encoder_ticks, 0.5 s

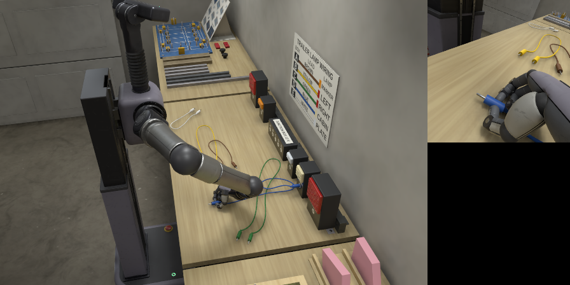R joints 130 70 11 101 141 78 92, 264 -293 819, -54 -7 -84, -13 99 0, 1, tips 15 29 89, 16 47 90, 5 36 59, -8 34 52. Torso joints 735. Base. Camera 112 -1310 1845, 12 80 -59, 98 -18 -4
3527,2847,2178,3199,3651,2934,3090,1,15,29,89,16,47,90,5,36,59,-8,34,52,735,0,0,2048

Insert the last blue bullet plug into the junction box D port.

3600,2864,2154,3218,3641,2972,3118,0,16,40,84,18,36,85,5,37,55,-8,34,49,735,0,0,2048
